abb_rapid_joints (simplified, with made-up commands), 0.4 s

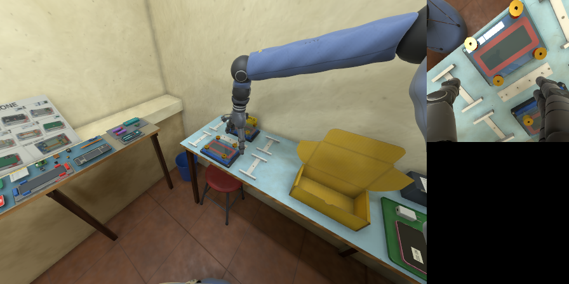R joints 115 22 -114 103 -71 19 149, 746 -37 96, 0 0 -100, 93 36 0, 152, tips 0 -90 177, 15 89 179, -15 89 179. Torso joints 555. Base. Camera 141 7 580, 76 10 -64, 12 -99 0
MoveAbsJ [114.8,21.7,-113.7,103.4,-71.3,18.8,149.0], v10, fine, tool0;
g_MoveTo 152.3;
Set_thumb [0.0,-89.9,177.3];
Set_index [15.2,88.8,178.7];
Set_middle [-15.2,88.8,178.6];
Set_torso [555.1];
Set_base [0.0,0.0,0.0];

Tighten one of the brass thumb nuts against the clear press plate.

MoveAbsJ [115.4,20.6,-114.7,103.5,-69.9,19.3,138.6], v30, fine, tool0;
g_MoveTo 142.9;
Set_thumb [0.0,-79.8,176.3];
Set_index [15.2,78.3,178.2];
Set_middle [-15.2,78.3,178.1];
Set_torso [556.4];
